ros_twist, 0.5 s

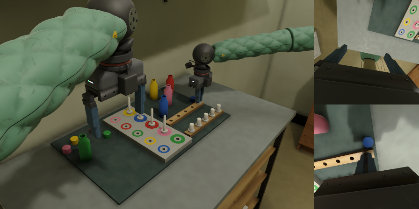R 764 -349 41, 0 0 -100, -1 -100 0, 8. L 596 238 302, 0 0 -100, 0 -100 0, 110. Base. Camera 236 523 610, 57 -64 -51, -74 -67 1

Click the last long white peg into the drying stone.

right_twist: {linear: {x: -0.007, y: 0.018, z: 0.046}, angular: {x: 0.00, y: 0.00, z: 0.00}}
right_gripper: {position: 0.000}
left_twist: {linear: {x: 0.001, y: 0.000, z: 0.000}, angular: {x: 0.00, y: 0.00, z: 0.00}}
left_gripper: {position: 0.110}
cmd_vel: {linear: {x: 0.000, y: 0.000}, angular: {z: 0.000}}
